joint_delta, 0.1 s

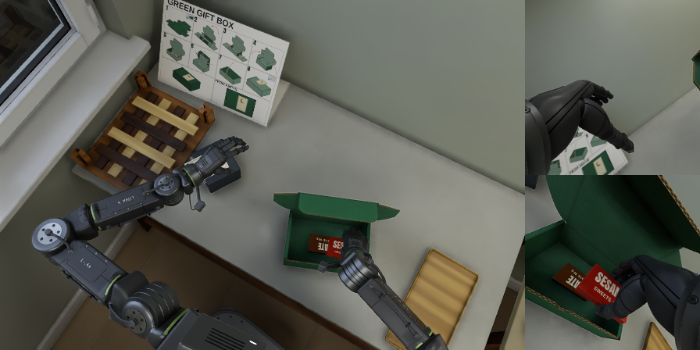R joints 88 39 -91 117 57 -67 58, 500 -48 114, 0 -1 -100, 90 44 -1, 47, tips 12 8 104, 18 68 105, 3 68 105, -10 68 102, -23 64 92. L joints 134 105 -142 129 -7 -13 92, 496 322 208, 72 -31 -62, -64 7 -77, 80, tips 12 7 104, 18 -85 105, 3 -86 106, -10 -86 102, -23 -85 87. Torso joints 610. Base. Camera 145 -39 1316, 30 23 -93, 61 -79 0

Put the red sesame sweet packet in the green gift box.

R468421473456446525525485t500516498i499491499m501494499r500498500l500500500 L498500502500502500499500t500499500i500500500m500500500r500500500l500501501 B500500500
